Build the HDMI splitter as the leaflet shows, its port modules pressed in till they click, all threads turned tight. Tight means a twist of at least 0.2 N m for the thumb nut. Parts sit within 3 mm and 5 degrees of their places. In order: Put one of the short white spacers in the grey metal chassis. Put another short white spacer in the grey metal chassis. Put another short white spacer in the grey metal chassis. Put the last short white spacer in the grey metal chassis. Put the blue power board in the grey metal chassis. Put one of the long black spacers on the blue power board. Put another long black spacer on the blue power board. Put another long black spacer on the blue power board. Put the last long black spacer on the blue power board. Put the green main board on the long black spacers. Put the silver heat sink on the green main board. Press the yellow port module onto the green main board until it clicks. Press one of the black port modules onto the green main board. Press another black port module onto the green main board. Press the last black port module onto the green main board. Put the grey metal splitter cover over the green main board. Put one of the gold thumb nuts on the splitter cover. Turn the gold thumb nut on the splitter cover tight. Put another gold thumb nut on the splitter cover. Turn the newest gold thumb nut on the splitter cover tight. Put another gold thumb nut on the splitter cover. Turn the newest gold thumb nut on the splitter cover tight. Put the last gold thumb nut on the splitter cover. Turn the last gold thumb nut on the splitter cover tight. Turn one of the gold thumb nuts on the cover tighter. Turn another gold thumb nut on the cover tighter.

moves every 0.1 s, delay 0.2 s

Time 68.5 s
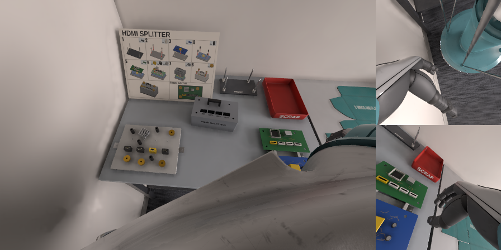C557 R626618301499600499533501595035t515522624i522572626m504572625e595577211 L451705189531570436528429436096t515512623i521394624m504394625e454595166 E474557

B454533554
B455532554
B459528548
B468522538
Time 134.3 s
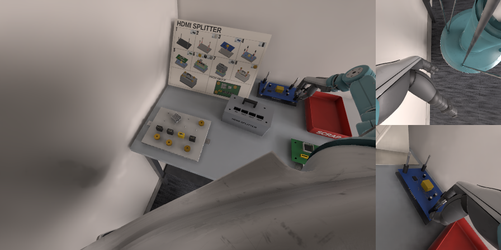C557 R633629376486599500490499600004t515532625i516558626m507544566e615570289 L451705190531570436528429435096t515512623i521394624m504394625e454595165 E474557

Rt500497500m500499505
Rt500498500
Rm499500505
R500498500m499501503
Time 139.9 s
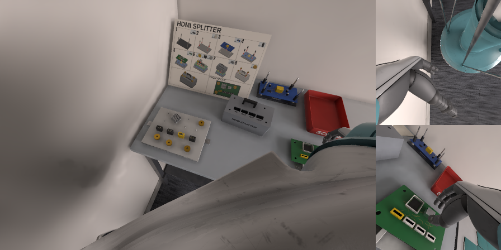C557 R633628309500600500534500594028t515525624i522568625m504569625e599581219 L451705190531570436528429435096t515512623i521394624m504394625e454595165 E474557

hold
hold
hold
Rt500504500i500497500m500496500
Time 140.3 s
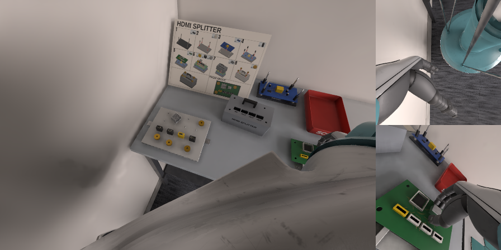C557 R633634309500600500534500594028t515525624i522568625m504569625e597582220 L451705190531570436528429435096t515512623i521394624m504394625e454595165 E474557

Ri500496500m500495500
Rt500504500
Rt500504500i500496500m500495500
Rt500504500i500496500m500495500
Rt500504500m500495500
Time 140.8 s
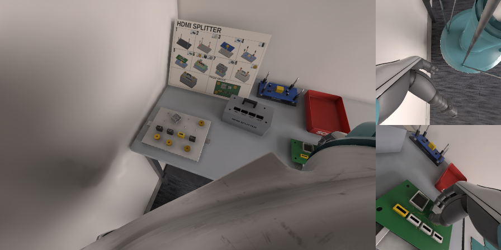C557 R633634309500600500534500594020t515529624i522565625m504564625e597582220 L451705190531570436528429435096t515512623i521394624m504394625e454595165 E474557

Rt500499500m500501500
Rt500508498i499497499m500498499
Rt501517494i499492497m500495497
Rt502525491i499487495m500492496
R500496500
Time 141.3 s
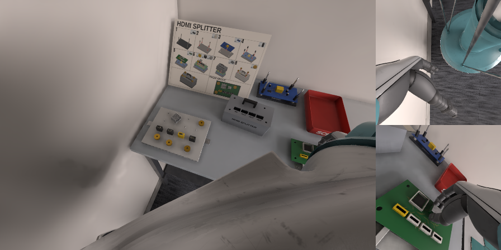C557 R633634309500600500534500594018t515529625i522562625m504563626e597582220 L451705190531570436528429435096t515512623i521394624m504394625e454595165 E474557

R500487501t502522492i499486495m501491497
R500476506m501492497
R498467518
R496464530
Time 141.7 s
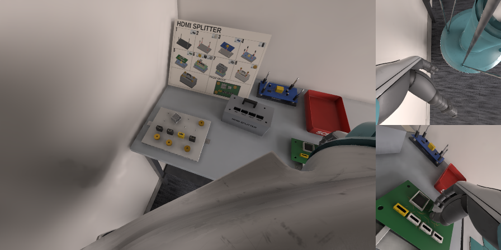C557 R633632309500600500534500594014t515532624i521562625m504562625e598582219 L451705190531570436528429435096t515512623i521394624m504394625e454595165 E474557

R495469542
R494476549
R494481552
R493485554
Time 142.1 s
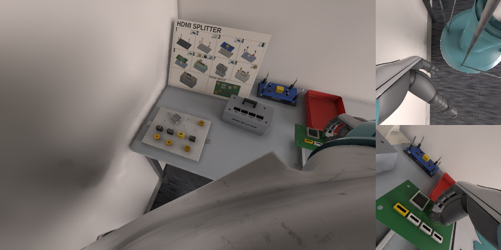C557 R632619317500600500534500594014t515532624i520562625m504562625e606580228 L451705190531570436528429435096t515512623i521394624m504394625e454595165 E474557

R493488554
R493490555
R493492555
R493494555
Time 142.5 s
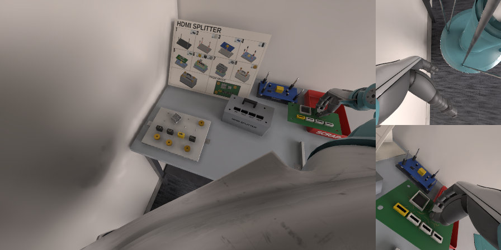C557 R630612340500600500534500594014t515532624i520562625m504562625e615580249 L451705190531570436528429435096t515512623i521394624m504394625e454595165 E474557

R492495555
R492496556501499500500
R492498556
R493499553
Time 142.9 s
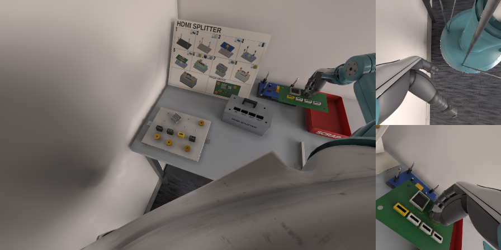C557 R626609366500600500534500594014t515532624i520562625m504562625e618575272 L451705190531570436528429435096t515512623i521394624m504394625e454595165 E474557

R494500547
R495502538501500500500
R496506525
R497507513
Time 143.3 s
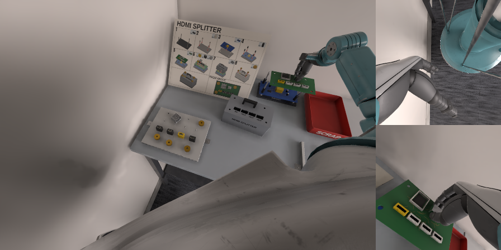C557 R624608388500600500533500594014t515532624i520562625m504562625e615567292 L451705190531570436528429435096t515512623i521394624m504394625e454595165 E474557

R498505505
hold
hold
hold
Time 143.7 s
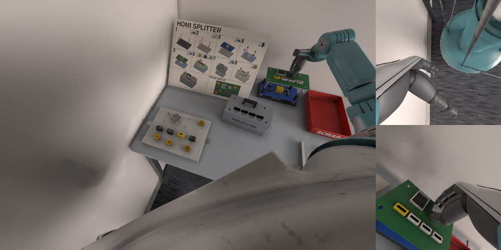C557 R623610395501600500533500594014t515532624i520562625m504562625e611566299 L451705190531570436528429435096t515512623i521394624m504394625e454595165 E474557

hold
R504495503500500501500
R508492506500500502500
R508497507
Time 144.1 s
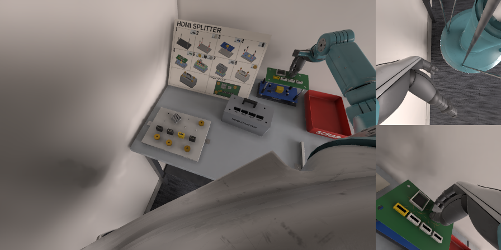C557 R623611395500600500533499594014t515532624i520562625m504562625e611566299 L451705190531570436528429435096t515512623i521394624m504394625e454595165 E474557

R504505504501500501500
R501506502
R501502500500500501500
hold
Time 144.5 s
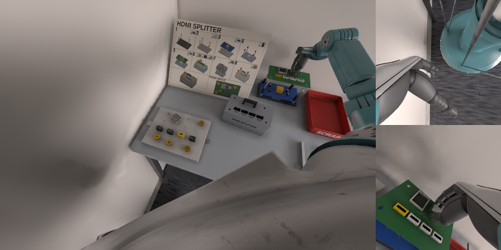C557 R625610397498600501533499594014t515532624i520562625m504562625e609565302 L451705190531570436528429435096t515512623i521394624m504394625e454595165 E474557

hold
R500500500
R500502500
R500504500
R500505501500499499500
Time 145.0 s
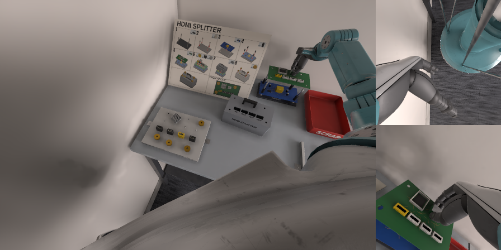C557 R625610397498600501533500594014t515532624i520562625m504562625e609565302 L451705190531570436528429435096t515512623i521394624m504394625e454595165 E474557

R500506501
R500506500
R500506499t501522492
R500507499
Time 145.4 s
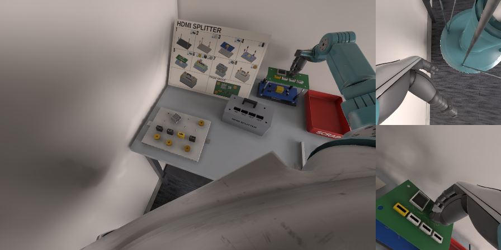C557 R625612398498600501532499595014t515532624i520562625m504562625e609566302 L451705190531570436528429435096t515512623i521394624m504394625e454595165 E474557

hold
R500500500
hold
hold
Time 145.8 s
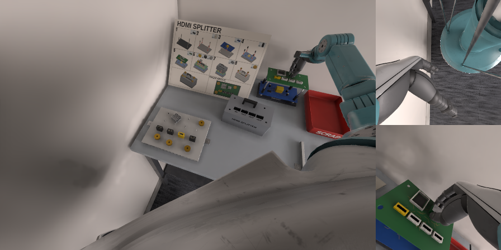C557 R626613398499600502532499595014t515532624i520562625m504562625e609566303 L452705190531570436528429435096t515512623i521394624m504394625e454595166 E474557

hold
hold
hold
R503495497
R508490494
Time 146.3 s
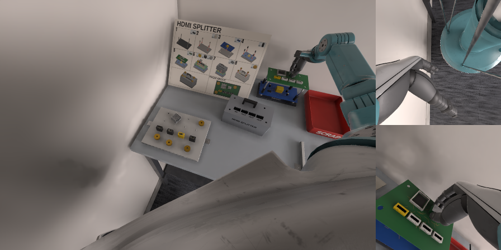C557 R626613398498600501532499595014t515532624i520562625m504562625e608566302 L451705190531570436528429435096t515512623i521394624m504394625e454595165 E474557

R516486491500501500500
R518487489
R503494498
R486502508499500501500
